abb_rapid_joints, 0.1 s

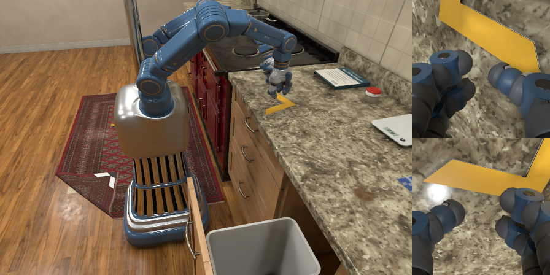R joints 14 34 16 85 -30 60 -17, 550 -236 1007, 9 5 -99, 86 50 10, 28, tips 0 -26 116, 15 25 117, -15 25 117. L joints 0 58 31 75 -29 37 -18, 612 -92 980, 25 -53 -81, -57 60 -57, 12, tips 0 18 116, 15 -17 117, -15 -17 117. Torso joints 161. Camera 46 -1188 1548, 15 78 -61, 98 -20 -1
T_ROB_R: MoveAbsJ [13.7,34.1,16.3,84.7,-30.1,60.3,-16.9], vmax, fine, tool0;
T_ROB_R: g_MoveTo 28.3;
T_ROB_R: Set_thumb [0.0,-26.0,115.8];
T_ROB_R: Set_index [15.2,24.7,117.3];
T_ROB_R: Set_middle [-15.3,24.9,117.4];
T_ROB_L: MoveAbsJ [0.4,57.7,31.2,74.7,-28.7,36.7,-18.1], vmax, fine, tool0;
T_ROB_L: g_MoveTo 11.9;
T_ROB_L: Set_thumb [0.0,17.9,115.8];
T_ROB_L: Set_index [15.2,-16.6,117.1];
T_ROB_L: Set_middle [-15.2,-16.6,117.1];
Set_torso [160.9];

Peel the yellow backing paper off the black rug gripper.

T_ROB_R: MoveAbsJ [13.8,34.0,16.3,84.8,-30.1,60.2,-16.9], vmax, fine, tool0;
T_ROB_R: g_MoveTo 29.9;
T_ROB_R: Set_thumb [0.0,-29.1,117.2];
T_ROB_R: Set_index [15.2,27.7,118.3];
T_ROB_R: Set_middle [-15.3,27.8,118.4];
T_ROB_L: g_MoveTo 12.2;
T_ROB_L: Set_thumb [0.0,17.7,116.4];
T_ROB_L: Set_index [15.2,-16.9,117.3];
T_ROB_L: Set_middle [-15.2,-16.9,117.3];
